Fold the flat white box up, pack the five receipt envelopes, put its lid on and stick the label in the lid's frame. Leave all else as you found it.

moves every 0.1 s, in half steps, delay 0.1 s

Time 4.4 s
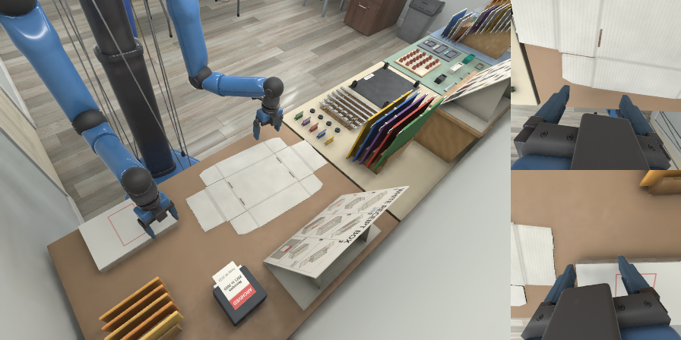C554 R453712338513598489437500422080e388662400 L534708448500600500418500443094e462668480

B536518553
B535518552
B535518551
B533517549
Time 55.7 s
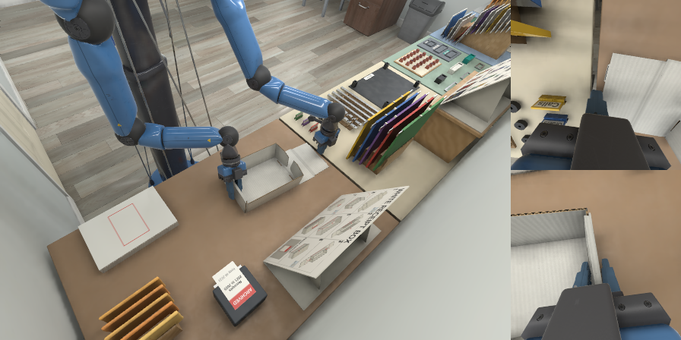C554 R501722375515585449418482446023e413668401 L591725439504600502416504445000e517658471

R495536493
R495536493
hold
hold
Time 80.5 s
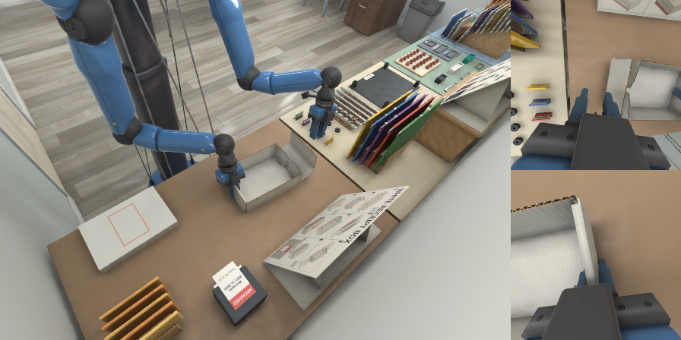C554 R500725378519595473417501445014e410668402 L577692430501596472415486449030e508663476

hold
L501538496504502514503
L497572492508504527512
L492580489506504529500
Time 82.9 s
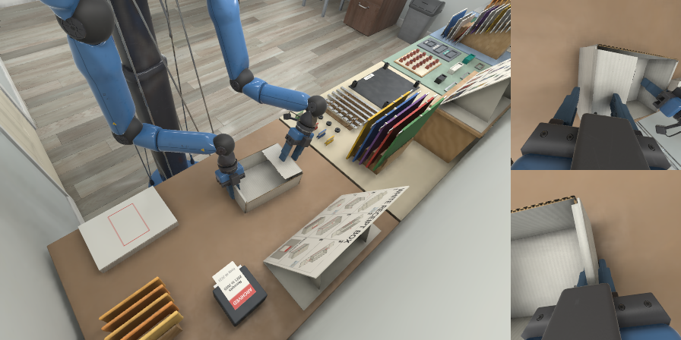C554 R500725378518595473417501445014e410668402 L548708411476592469419464454059e498665475

L486524488513494466500
L493538493507494467489
L498550498503494467500
L496560501502496471484
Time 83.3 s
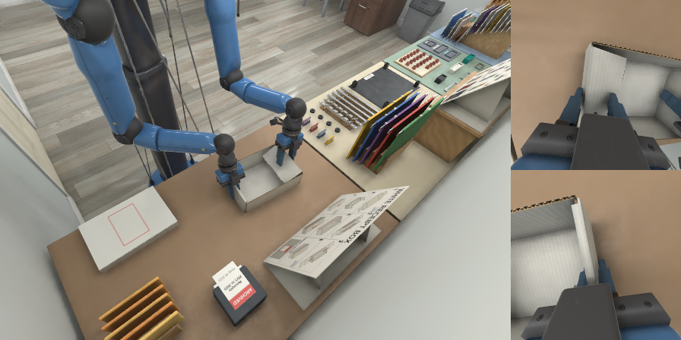C554 R500725378518595473416500445014e410668402 L548713410506597475416491447046e488667480

L500558502500498484500
L498556502499500496490
L501550504500500500490
L503538504500502500490
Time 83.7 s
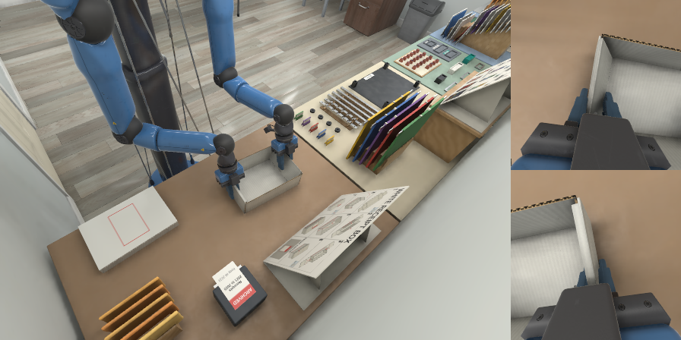C554 R499725378518595473416500445014e410668402 L550720412517595474416500445028e484668484

L503528504502502502490
L502518502503502504490
L502512502503502504490
L502508500
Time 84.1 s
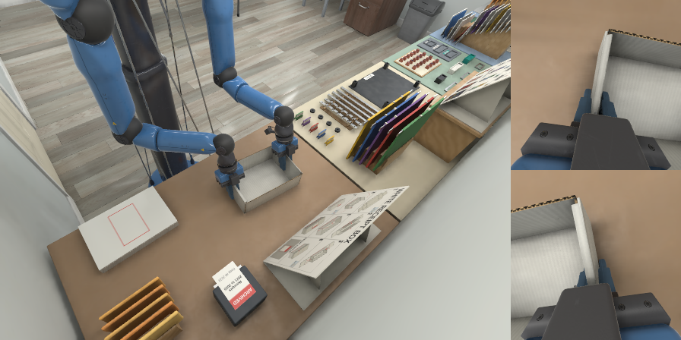C554 R499725378518595473416500445014e410668402 L551722413517595473416499446017e484668484

L500506500
L500504500
L500508500502500500493
L500512500
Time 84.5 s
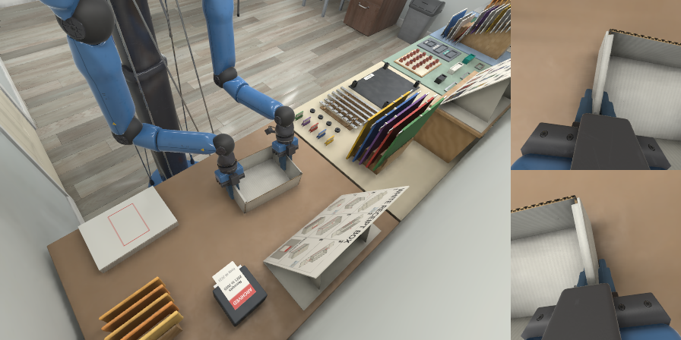C554 R499725378518595473416500445014e410668402 L551722413517595474416500445015e484668484

L500520500
L500528500
L500536500
L498540500
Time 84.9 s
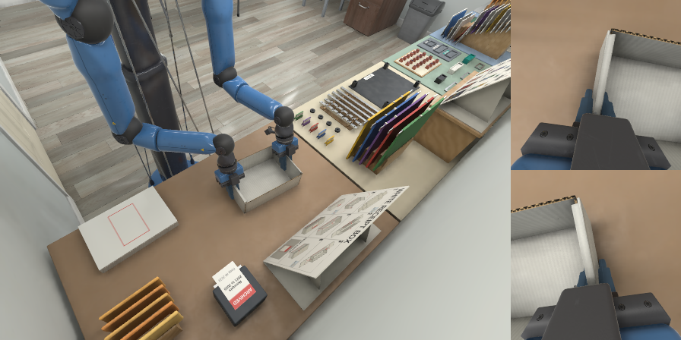C554 R499725378518595473416500445014e410668402 L551723413518595473417500445015e484668484

L498544500
L498548498
L498548498500504502506
hold
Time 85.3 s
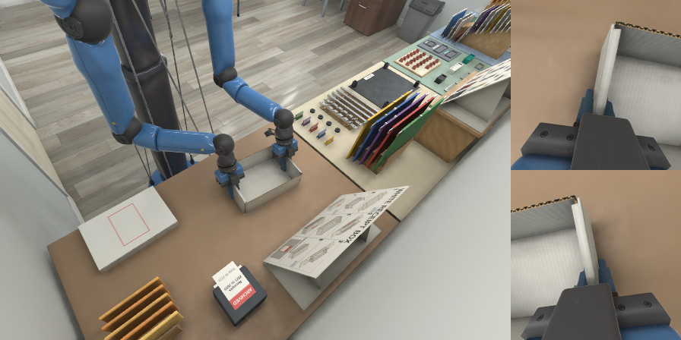C554 R499725378518595473416501445014e410668402 L551726413517595475417501445014e485668483

hold
hold
hold
hold
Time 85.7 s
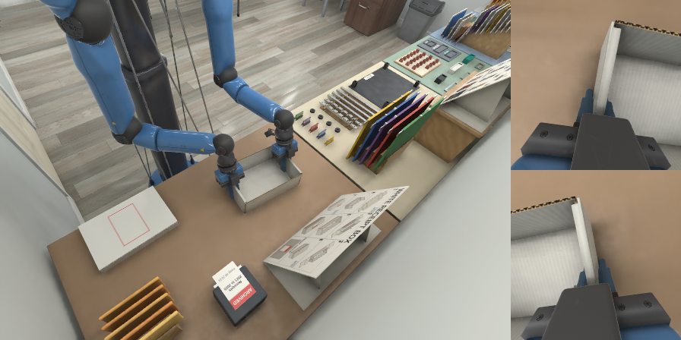C554 R499725378518595473416501445014e410668402 L551726413517595475416501445014e485668483

hold
hold
R501516496493500497514 L497530496496502501514
R501508496 L497522496
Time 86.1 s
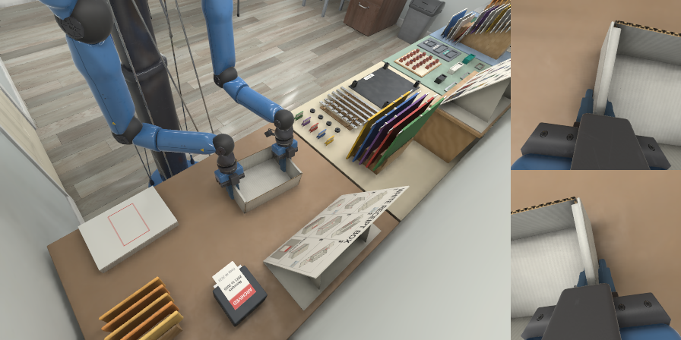C554 R499725378518595473416501445014e410668402 L551726413516596476416500445027e485668483

R501500496 L499512496
R502488498 L501506496
R500466498 L502498498
R500442500 L502488498498500498500
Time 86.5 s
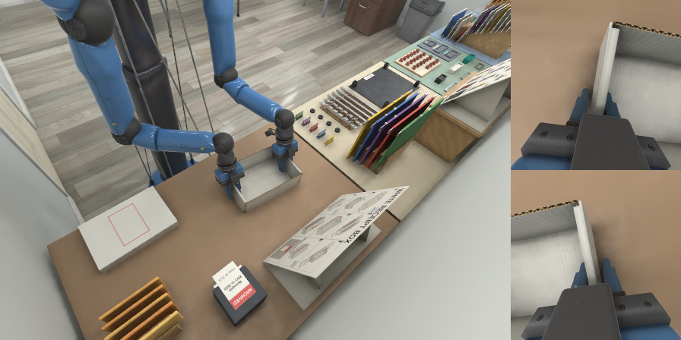C554 R499722377519594471416500445028e409668402 L551725413516595475416500446028e484668483

R500422502 L500466498
R500410502 L500442500
R500414502 L500422500
R498430502 L502412500
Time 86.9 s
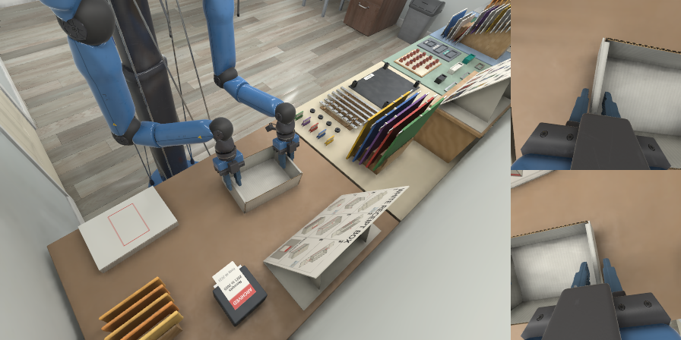C554 R499705378520594471416500445028e409668402 L550716413516595474416500446028e484668483

R498460500 L502416500
L502430498
R502500500 L500460498
L500488500
